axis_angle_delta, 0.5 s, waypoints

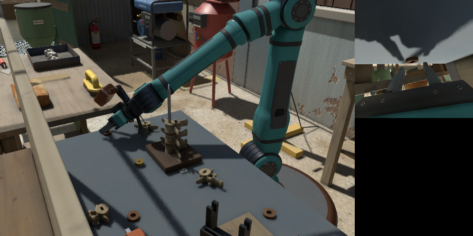R 630 -191 29, 57 -53 -63, 68 73 0, 48. Camera 794 828 579, -36 -81 -46, -91 40 0

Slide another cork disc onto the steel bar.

position: 0.0 0.0 -1.3; rotation: 0.66 0.70 0.27 0.1
